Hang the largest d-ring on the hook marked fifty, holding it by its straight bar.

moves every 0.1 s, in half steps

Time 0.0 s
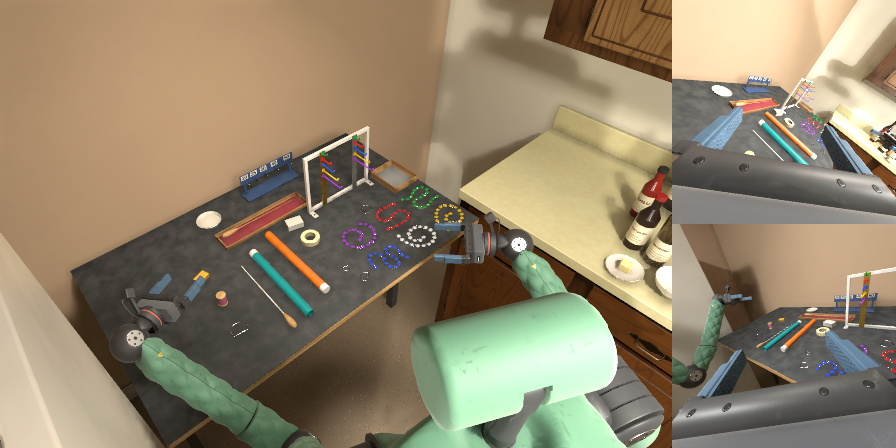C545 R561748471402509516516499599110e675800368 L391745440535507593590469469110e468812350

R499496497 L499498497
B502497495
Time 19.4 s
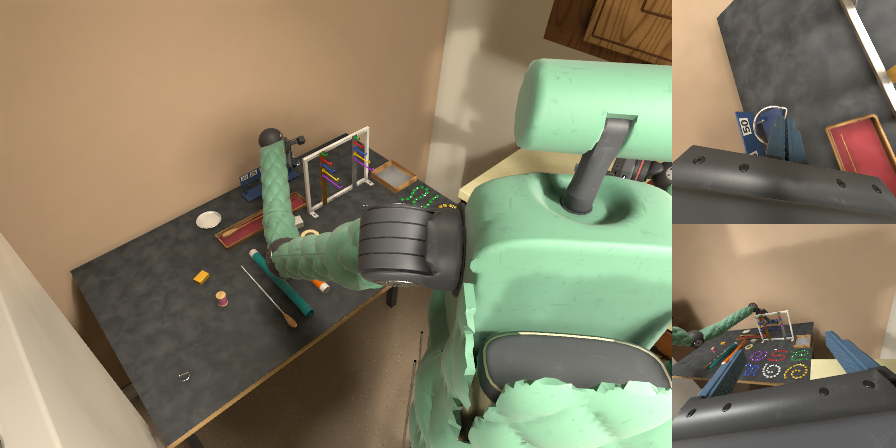C545 R664705511418509556556499583110e724758369 L449779604525584548509547412002e458744453

hold
L499504502503500499500
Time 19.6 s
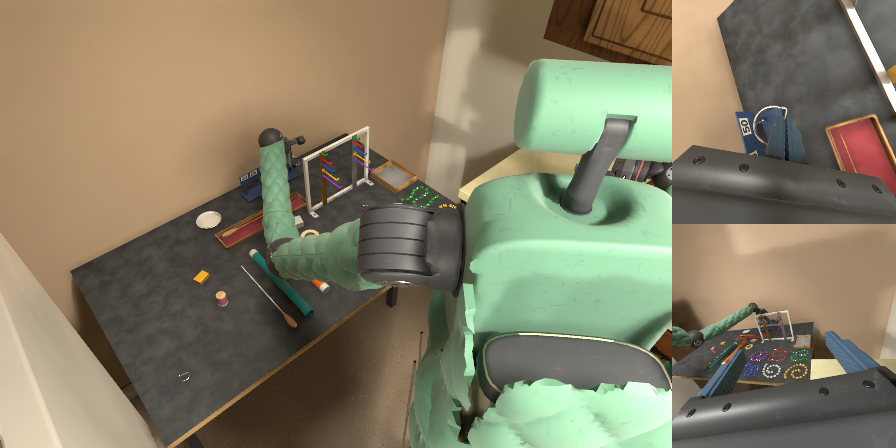C545 R664705511418509556556499583110e724758369 L449779604525584548510547412002e458744453

L496510507506500501500
L493522512511500501500
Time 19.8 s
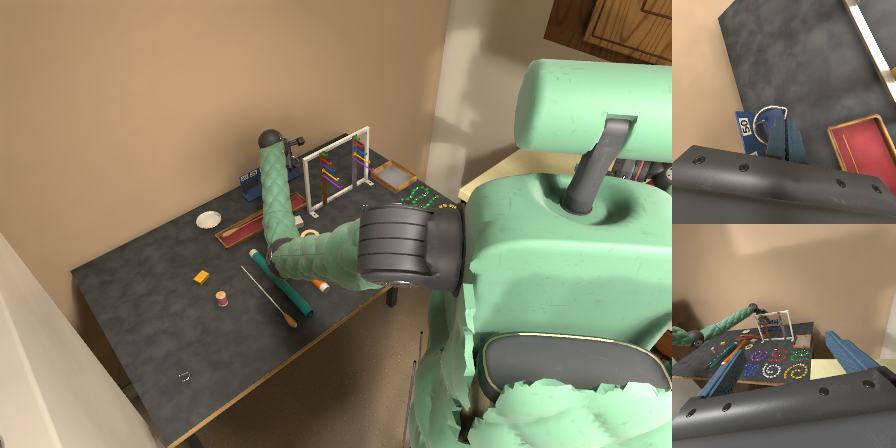C545 R664705511418509556556499583110e724758369 L449781605525583549509549413002e458744453

L490530518515500501500
L488536521518498501500
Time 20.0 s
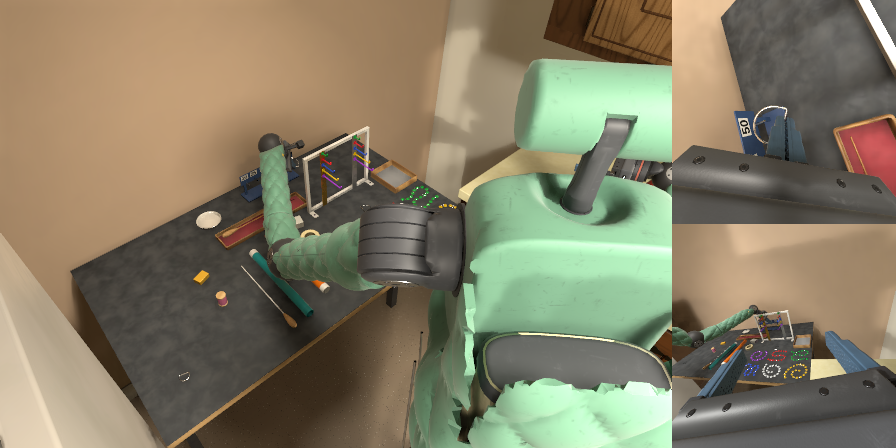C545 R664705512418509556556499583110e724758369 L448783606524582552509551415002e459745453

L488534523520498502500
L491530516521500503500
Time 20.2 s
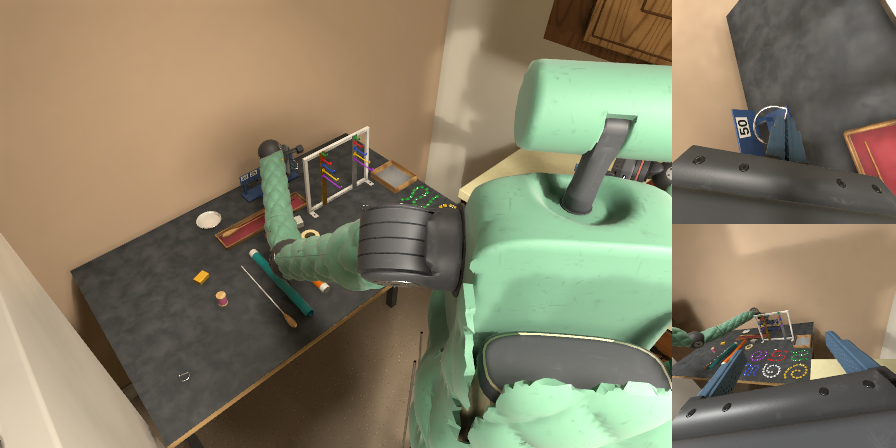C545 R664705512418509556556499583110e724758369 L447788609524577559509558419002e460746453

L495522509521500503500e523514499
L499518502521500503500e524516497
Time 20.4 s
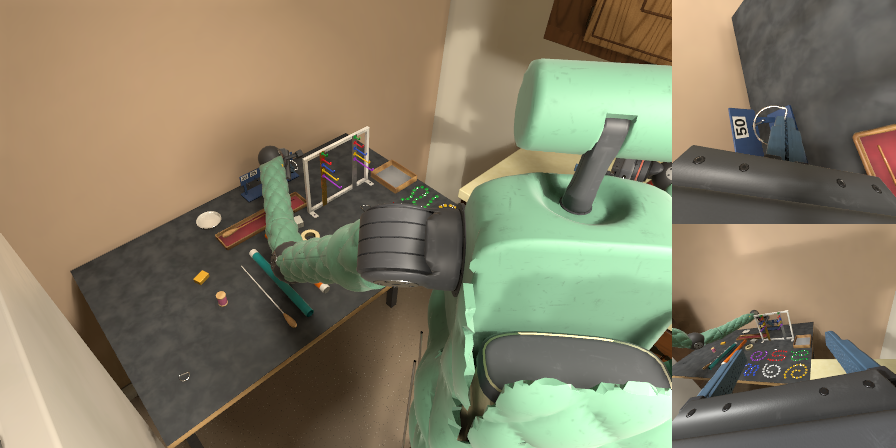C545 R664705512418509556556499583110e724758369 L446791611523573564509564424002e461748451

L502514501519500503500e522514498
L500508500512498502500
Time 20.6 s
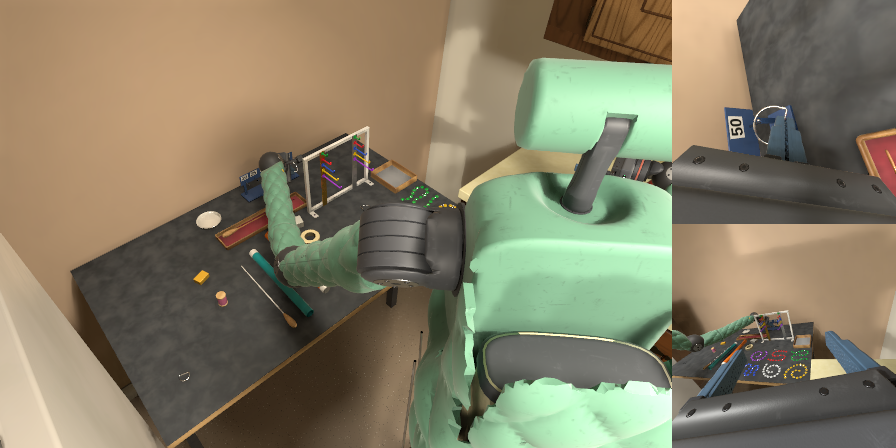C545 R664705511418509556556499583110e724758369 L446793611523569569508569428002e463750450

L500504500509498500500
L501500498504500500500
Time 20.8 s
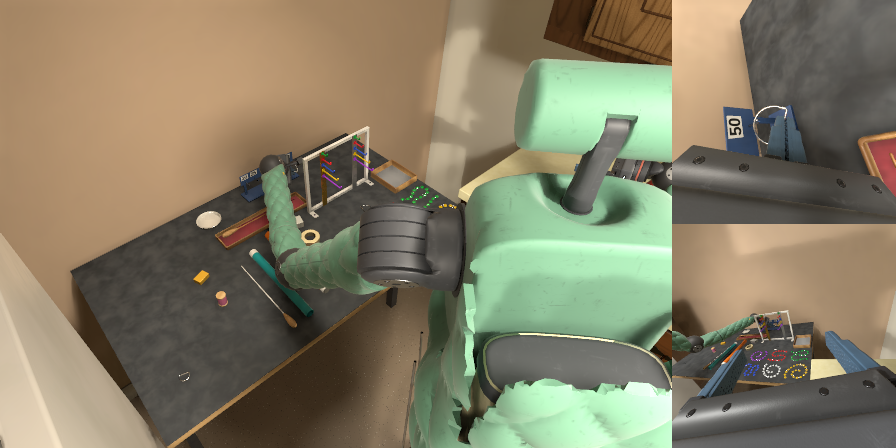C545 R664705511418509556556499583110e724758369 L446794611522567571508572431002e464751449

hold
hold
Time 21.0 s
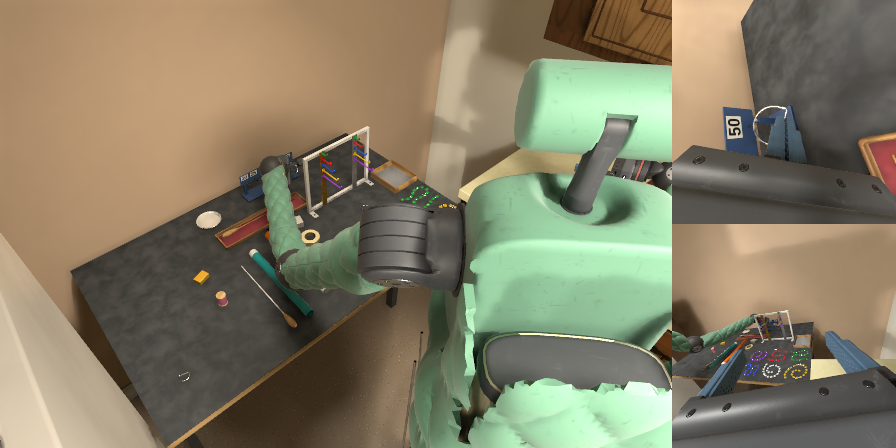C545 R664705511418509556556499583110e724758369 L446794611522566572508572431002e464751449

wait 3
L500494496
hold
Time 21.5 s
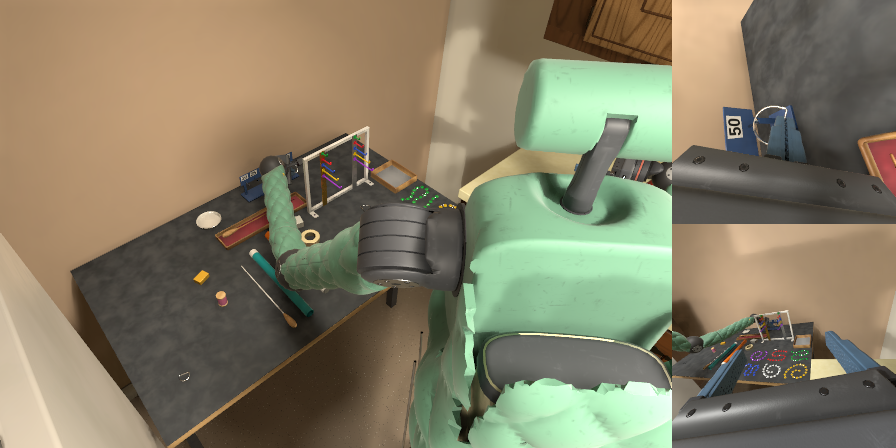C545 R664705512418509556556499583110e724758369 L446794611522566572508572431002e464751448

hold
L501496498
hold
L501496498500500500512
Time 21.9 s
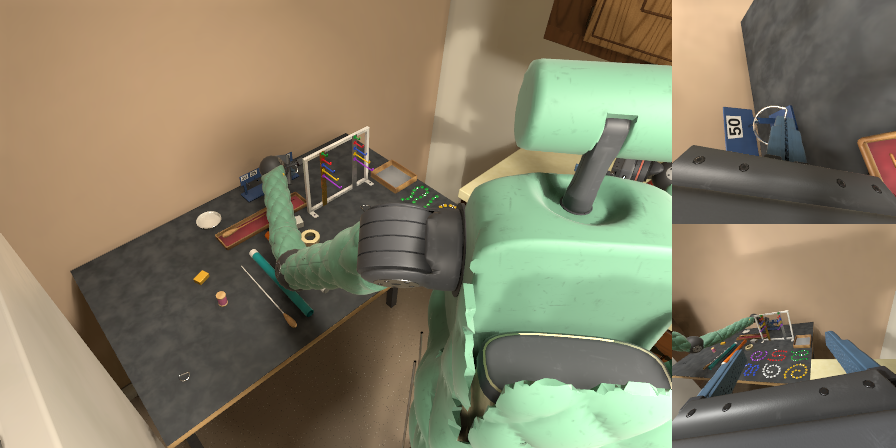C545 R664705511418509556556499583110e724758369 L446794611522566572508572431002e464751448

hold
hold
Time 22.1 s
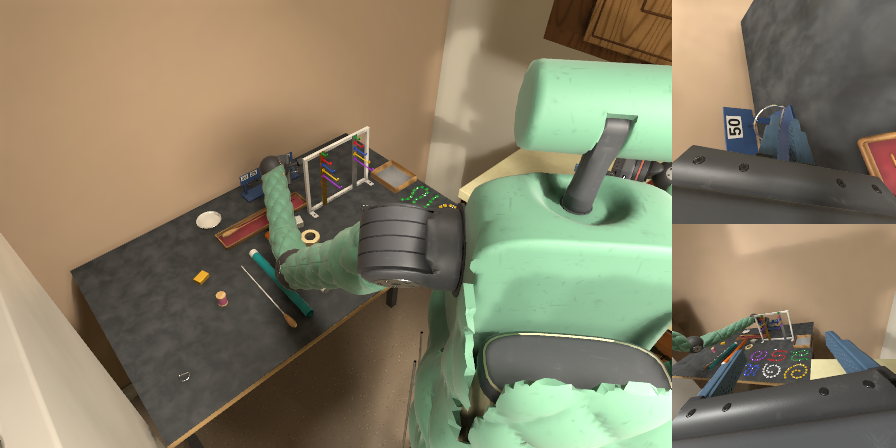C545 R664705512418509556556499583110e724758369 L446794611522566572508572431014e464751448

hold
L498492495
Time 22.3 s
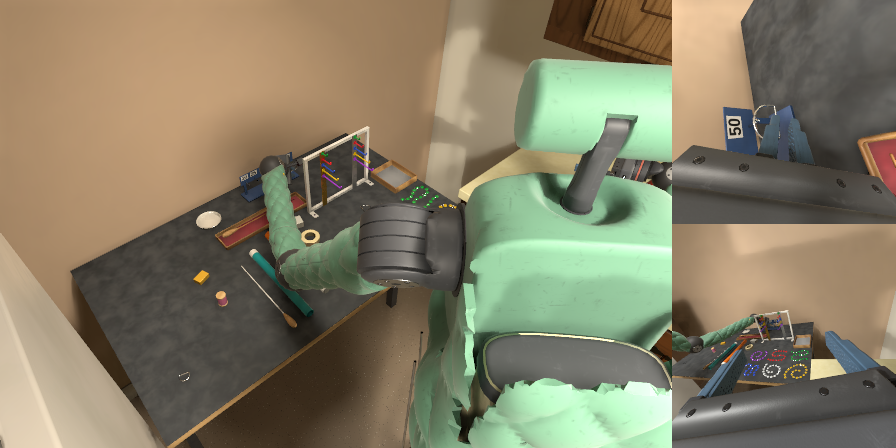C545 R664705512418509556556499583110e724758369 L446794611522566572508572431014e464751448

L498486487
L493476476500500500503
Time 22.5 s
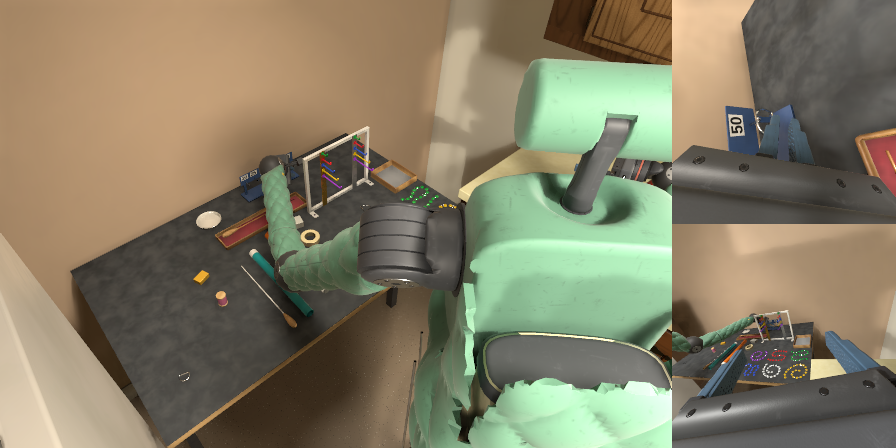C545 R664705512418509556556499583110e724758369 L446793610522566571508572431017e463751447

L484462462497500501500
L474448452488500505515
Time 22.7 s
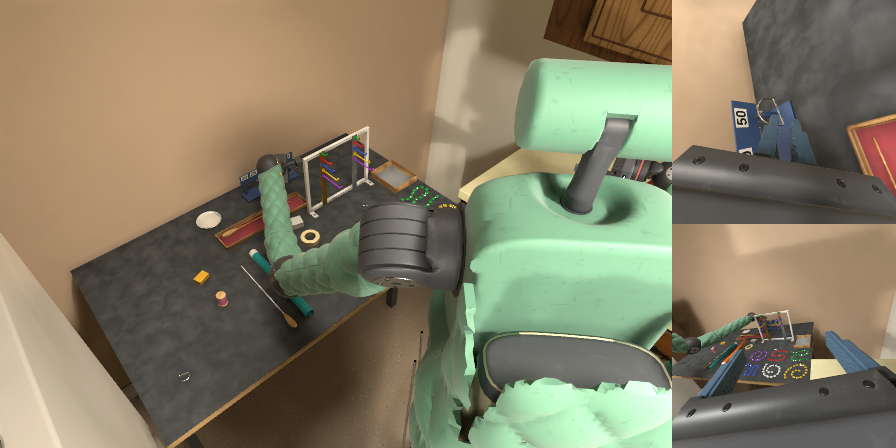C545 R664705512418509556556499583110e724758369 L444789605522568570507571430027e460752444

L465440447477500508500e460480494
L460438448470500509513e458468506
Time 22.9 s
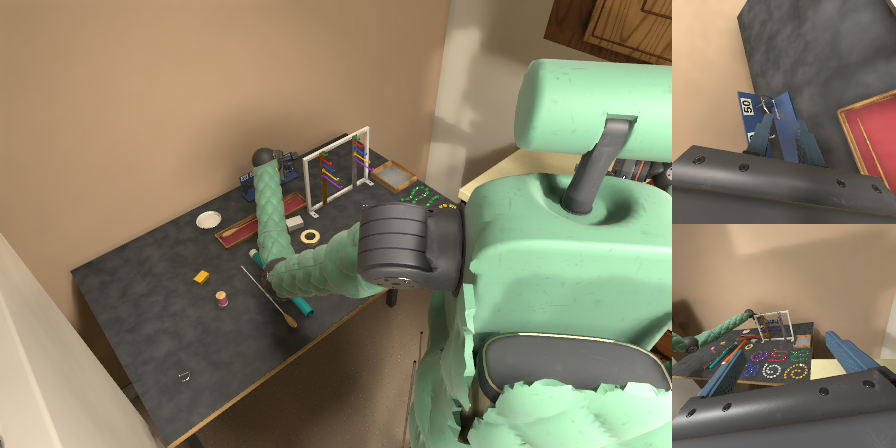C545 R664705511418509556556499583110e724758369 L440782600519574564505564424041e455751441

L459440450467500510500e456458517
L463450459471500507505e462458520
